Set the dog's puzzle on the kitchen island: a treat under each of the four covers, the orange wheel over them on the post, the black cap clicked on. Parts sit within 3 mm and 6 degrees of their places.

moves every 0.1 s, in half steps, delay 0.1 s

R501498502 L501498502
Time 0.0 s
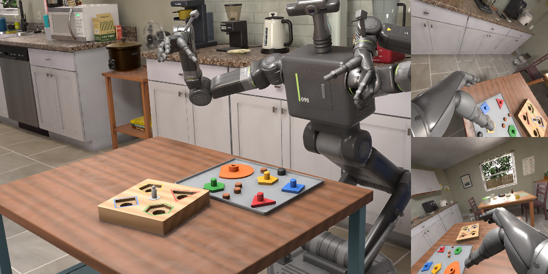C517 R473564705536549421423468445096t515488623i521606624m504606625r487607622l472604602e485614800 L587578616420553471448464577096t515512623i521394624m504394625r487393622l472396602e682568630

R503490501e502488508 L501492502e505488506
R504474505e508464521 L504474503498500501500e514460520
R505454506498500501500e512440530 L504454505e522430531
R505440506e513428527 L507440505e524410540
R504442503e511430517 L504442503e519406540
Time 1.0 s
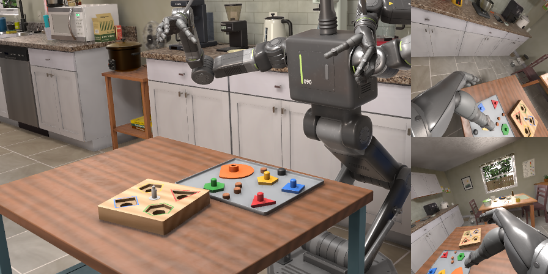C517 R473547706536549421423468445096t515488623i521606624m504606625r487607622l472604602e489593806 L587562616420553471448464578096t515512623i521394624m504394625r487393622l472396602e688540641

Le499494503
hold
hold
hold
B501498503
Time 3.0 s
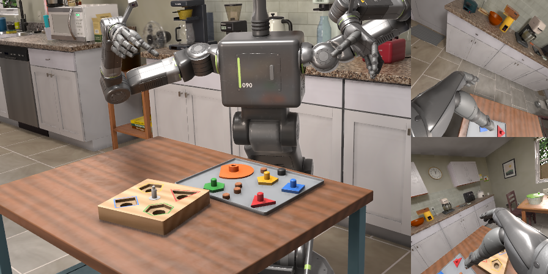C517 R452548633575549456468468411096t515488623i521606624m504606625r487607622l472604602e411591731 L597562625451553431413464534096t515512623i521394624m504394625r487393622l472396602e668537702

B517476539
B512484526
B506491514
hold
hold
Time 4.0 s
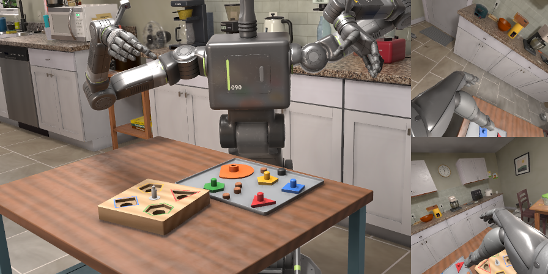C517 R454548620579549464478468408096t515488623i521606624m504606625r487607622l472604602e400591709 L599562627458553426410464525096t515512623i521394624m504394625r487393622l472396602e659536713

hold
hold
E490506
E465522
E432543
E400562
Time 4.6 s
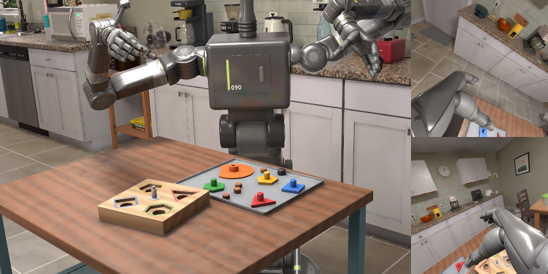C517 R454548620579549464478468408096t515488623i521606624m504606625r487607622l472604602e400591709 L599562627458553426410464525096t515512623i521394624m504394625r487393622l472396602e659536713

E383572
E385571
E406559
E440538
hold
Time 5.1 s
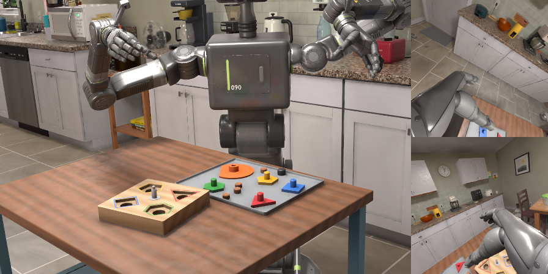C517 R454548620579549464478468408096t515488623i521606624m504606625r487607622l472604602e400591709 L599562627458553426410464525096t515512623i521394624m504394625r487393622l472396602e659536713

hold
hold
hold
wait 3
Ri499500500m500493500r500499500
Ri497500500m500467494r500480501l501492504
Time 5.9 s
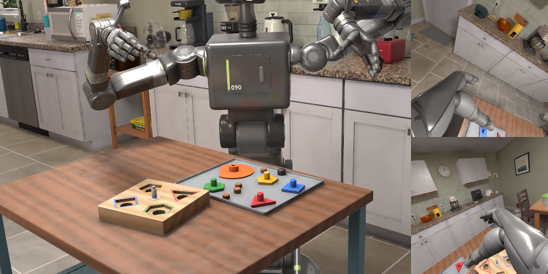C517 R454548620579549464478468408096t515488623i521606624m504606625r487607622l472604602e400591709 L599562627458553426410464525096t515512623i521394624m504394625r487393622l472396602e659536713

Ri495500500m501444473r501448487l503463506
Ri495500500m502449457r502437457l507439486
Rm501472460r502458447l506446460
Rm501492478r502486460l505473455
Rm501498492r501499487l501496473
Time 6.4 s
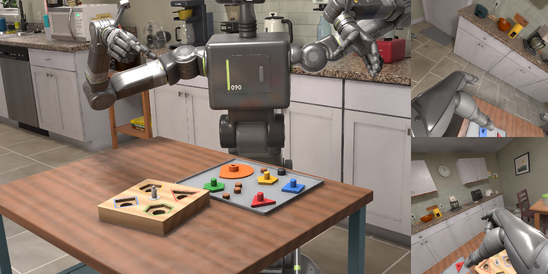C517 R454548620579549464478468408072t515488623i515605624m506544582r489540576l479539579e400591709 L599562627458553426410464525096t515512623i521394624m504394625r487393622l472396602e659536713

Rm500499495r500500498l500500491
Rm500500496r500500498
R500498500t500503501i500491502r500500496l500500496
R500492500t500509502i500486502r500500497
R500488500t500511501i500484501
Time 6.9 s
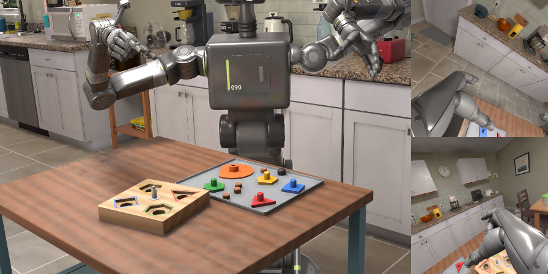C517 R454548620579549464478468408068t515489623i515600625m506544575r490540567l479538561e400591709 L599562627458553426410464525096t515512623i521394624m504394625r487393622l472396602e659536713

Rt500511500i500488500
Rt500510500i500489500
Rt500511500i500488500
Rt500513500i500488500
Rt500511500i500489500
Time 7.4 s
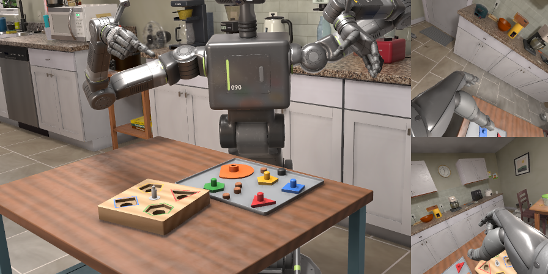C517 R454546620579549464478468408039t515507625i515579626m506544575r490540566l479539559e400591708 L599562627458553426410464525096t515512623i521394624m504394625r487393622l472396602e659536713

Rt500510500i500495500
R502500499t500509500i500496500
R509504496504500498500t500499500i500497500
R523514492510498498500t501510498i502485497m500500498r500500498l500501499
R538524487516498497500t500502500i500499500m501500500r500501500l500501500
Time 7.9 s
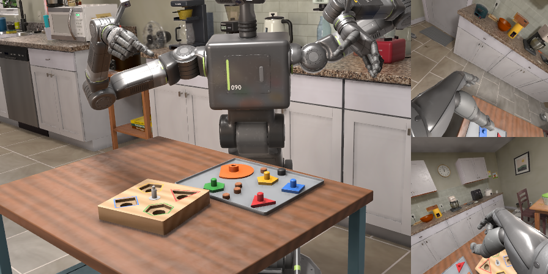C517 R455547620579549465477470407023t515518625i515570626m506544574r490540566l479539559e401591707 L599562627458553426410464525096t515512623i521394624m504394625r487393622l472396602e659536713

R554534484521498497500t500505500m500500501r500500501
R568544480527500497500m500500501r500500501l500500501e512492468
R583552480531500497500e514488463
R593560482536502497500e521484453
R601568485538504501500e526484446
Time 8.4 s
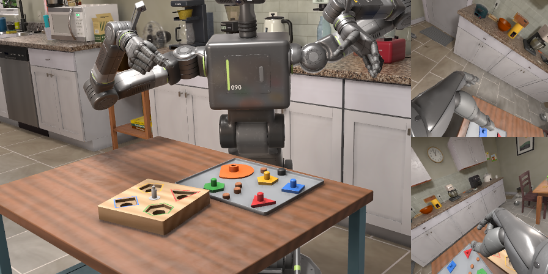C517 R470557616581553476478490403018t515524624i516569626m506544574r490540566l478539560e403589700 L599562627458553426410464525096t515512623i521394624m504394625r487393622l472396602e659536713

R607574489538508502500e531478442
R608578496538512507500e533472441
R606582503537516510500e537466440
R600584508533520514500e541460440
R591584512528524518500e545456440
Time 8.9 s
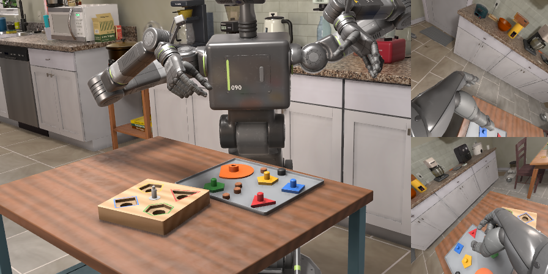C517 R495577615577562487469519407018t515524624i516570626m506544574r490540566l478539560e411584687 L599562627458553426410464525096t515512623i521394624m504394625r487393622l472396602e659536713

R576582514522528521500e547450444
R560580517516532521500e548446450
R544574515508532523500e547444457
R531568515502534523500e550442460
R516560512495532522500e546446466
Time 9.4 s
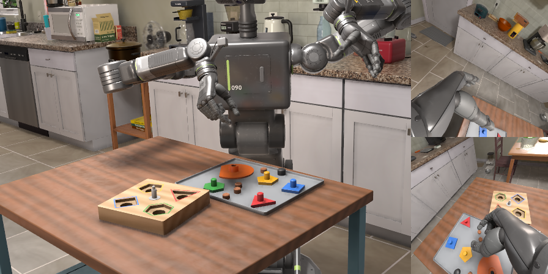C517 R511597618561576480444524421018t515524624i516570626m506544574r490540566l478539560e422572674 L599562627458553426410464525096t515512623i521394624m504394625r487393622l472396602e659536713

R505550511489530520500e547444472
R494540507486528517500e545446478
R487528506485526515500e540452482
R482524504484522514500e535460486
R483514501483518512500e528464490
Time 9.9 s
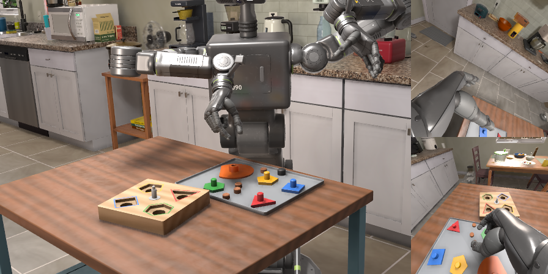C517 R510608619542581460424507435018t515524624i516570626m506544574r490540566l478539560e432560668 L599563627458553426410464525096t515512623i521394624m504394625r487393622l472396602e659536712

R485510500486512508500e524468494
R487506501489510505500e515480495
R489502500493506503500e510488498
Re504496498
hold
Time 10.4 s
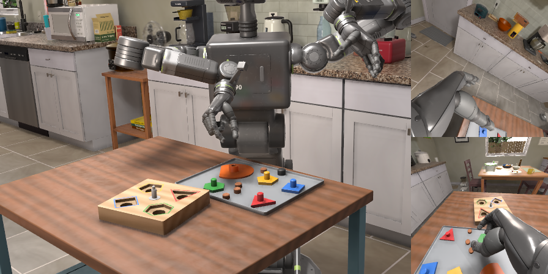C517 R507609618534579448419496442018t515524624i516570626m506544574r490540566l478539560e437554666 L599562627458553426410464525096t515512623i521394624m504394625r487393622l472396602e659536713

hold
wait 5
R496498502
hold
hold
hold
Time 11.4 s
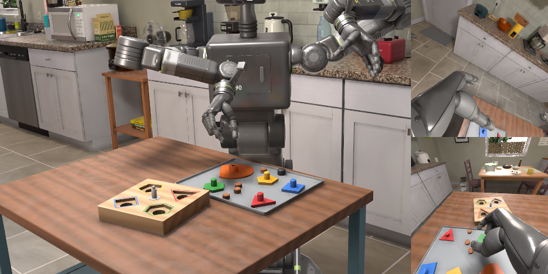C517 R507610618533579449419496442018t515524624i516570626m506544574r490540566l478539560e437554666 L599562627458553426410464525096t515512623i521394624m504394625r487393622l472396602e659537713

R499512503
R499530503
R499556503
R498574501
R498584501
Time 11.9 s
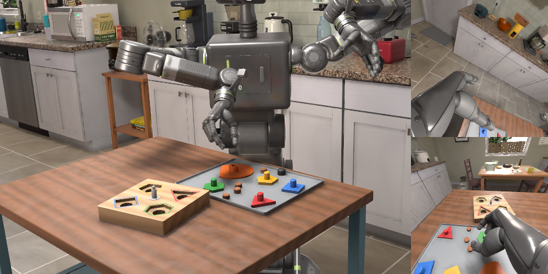C517 R507617619533579449419496442018t515524624i516570626m506544574r490540566l478539560e438557665 L599562627458553426410464525096t515512623i521394624m504394625r487393622l472396602e659537713

R498580501
R498564501
R498546501
R498522501
hold
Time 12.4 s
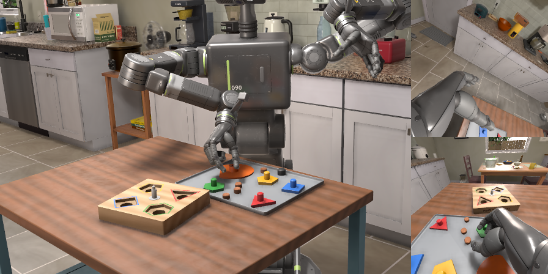C517 R507633618533579448419496442018t515524624i516570626m506544574r490540566l478539560e440568662 L599562627458553426410464525096t515512623i521394624m504394625r487393622l472396602e659537713

hold
R503506497
R508514490
R516524482
R518528477499502498500e527514488
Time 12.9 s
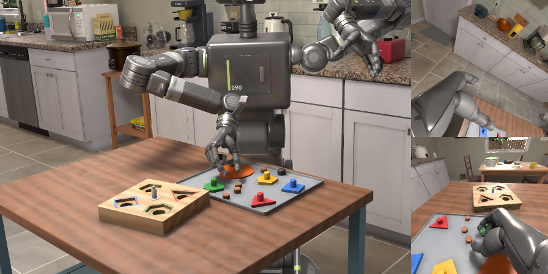C517 R508635617534579449419497442018t515524624i516570626m506544574r490540566l478539560e441569662 L599562627458553426410464525096t515512623i521394624m504394625r487393622l472396602e659536713

R515528480
R512524484
R508518490
R503512492
R501506497
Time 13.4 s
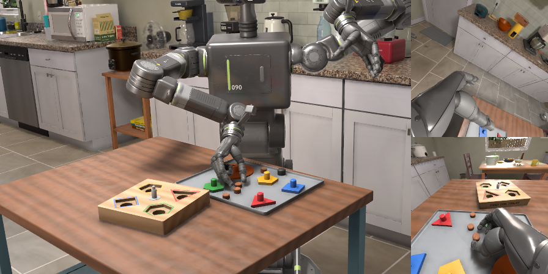C517 R512641613534579448418497442018t515524624i516570626m506544574r490540566l478539560e446573659 L599562627458553426410464525096t515512623i521394624m504394625r487393622l472396602e659536713

hold
hold
R498498501
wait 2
R498500501
R498502501
R498504501
hold
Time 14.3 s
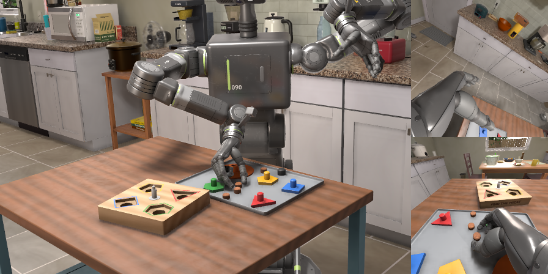C517 R512642612534579448418497442018t515524624i516570626m506544574r490540566l478539560e447574659 L599562627458553426410464525096t515512623i521394624m504394625r487393622l472396602e659536713

R498502501
R498502501
R499504503
R498498501t499500500
hold
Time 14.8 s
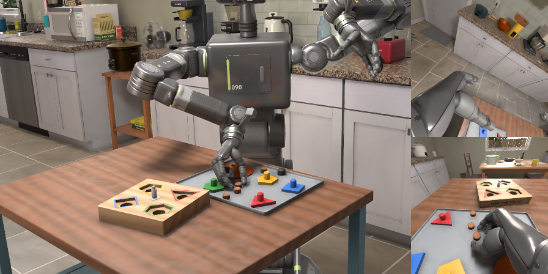C517 R512643612534578448418497442017t516524624i516570626m506544574r490540566l478539560e447574659 L599562627458553426410464525096t515512623i521394624m504394625r487393622l472396602e659536713

Rt498499500
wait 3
Rt500502500i500497500
Rt500505500i500494500
R499498503
Rt500505500i500494500
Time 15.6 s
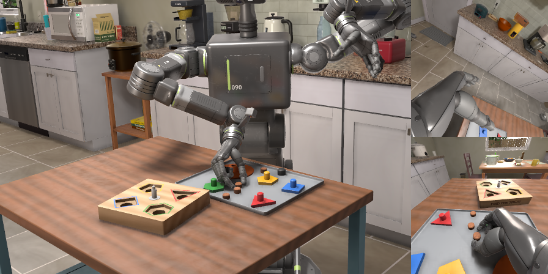C517 R512643612534579448418497442013t515527624i516566626m506544574r490540566l478539560e447574659 L599562627458553426410464525096t515512623i521394624m504394625r487393622l472396602e659536713

Rt500504500i500494500
Rt500504500i500494500
Rt500501499i500497499
Rt500506498i501494497m500500499r500500499l501500499
Rt501510497i502490496m500500497r500500497l501500497
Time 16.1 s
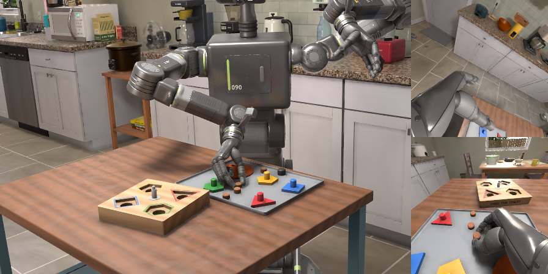C517 R512642612534579448418497442008t515529624i515561626m506544574r490540566l478539560e447574659 L599562627458553426410464525096t515512623i521394624m504394625r487393622l472396602e659536713

Rt501512497i502489497
Rm500500497r500500497
Ri501490497m500500497r500500497l501500498
Rm500500497l501500498
Rm500500497r500500497l500500498
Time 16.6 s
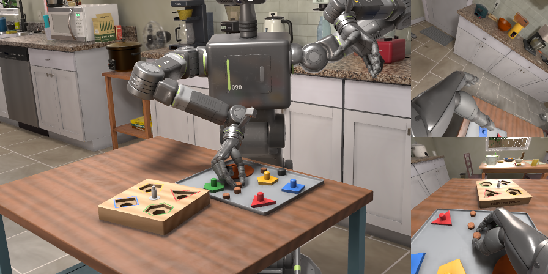C517 R512642612534579448418497442007t515530624i516560625m506544570r490540562l479540556e447574659 L599562627458553426410464525096t515512623i521394624m504394625r487393622l472396602e659536713

Rm500500497r500500497l500500498
hold
R498494501t501508498i501493498m500500497r500501497l500501498
R498480501t501506498i501495498m500500497l500501498
R497460499t500504499i500496499r499501499
